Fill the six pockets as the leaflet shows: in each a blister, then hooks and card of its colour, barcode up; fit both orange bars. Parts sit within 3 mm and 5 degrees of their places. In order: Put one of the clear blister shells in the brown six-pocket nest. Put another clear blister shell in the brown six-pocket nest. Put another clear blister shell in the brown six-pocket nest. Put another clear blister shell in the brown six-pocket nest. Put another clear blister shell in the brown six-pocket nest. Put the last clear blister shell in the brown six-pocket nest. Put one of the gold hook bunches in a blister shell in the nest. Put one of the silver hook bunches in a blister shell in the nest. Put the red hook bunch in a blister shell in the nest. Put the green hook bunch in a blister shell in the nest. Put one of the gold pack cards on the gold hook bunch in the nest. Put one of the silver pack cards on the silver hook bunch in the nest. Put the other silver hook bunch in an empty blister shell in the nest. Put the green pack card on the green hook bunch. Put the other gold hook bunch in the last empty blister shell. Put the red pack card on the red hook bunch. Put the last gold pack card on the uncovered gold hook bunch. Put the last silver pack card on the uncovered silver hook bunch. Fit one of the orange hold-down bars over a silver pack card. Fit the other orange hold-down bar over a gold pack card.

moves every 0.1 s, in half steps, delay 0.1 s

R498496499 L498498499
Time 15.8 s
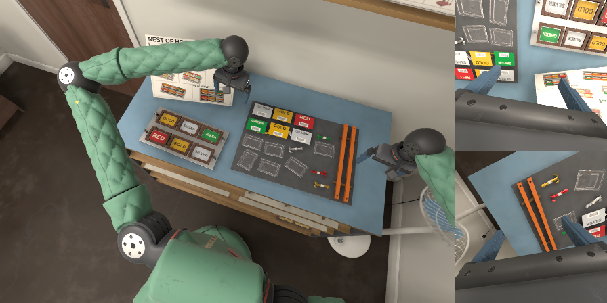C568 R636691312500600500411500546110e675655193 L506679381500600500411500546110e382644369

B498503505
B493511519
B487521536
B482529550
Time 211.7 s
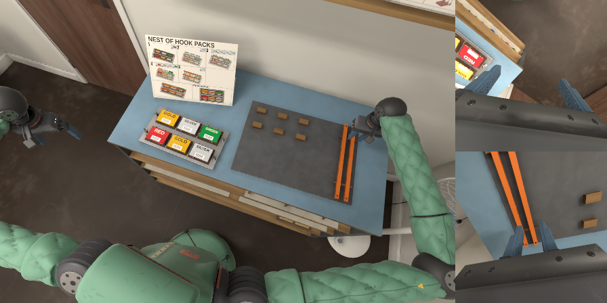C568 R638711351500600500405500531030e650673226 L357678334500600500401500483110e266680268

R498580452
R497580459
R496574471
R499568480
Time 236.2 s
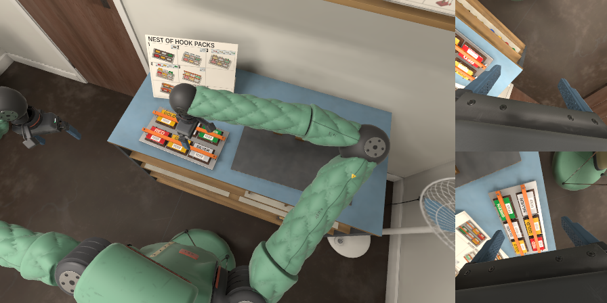C568 R472684343500600500462500407110e593633307 L357678334500600500401500483110e267680268

hold
hold
hold
hold
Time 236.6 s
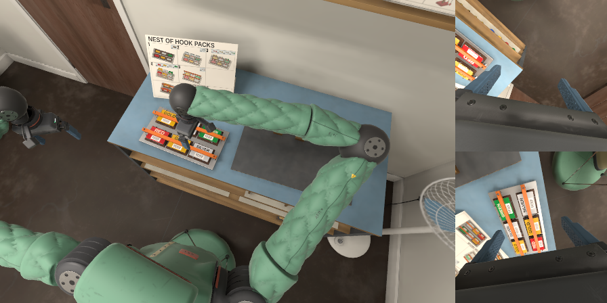C568 R472684343500600500462500407110e593633307 L357679334500600500401500483110e267680268

done
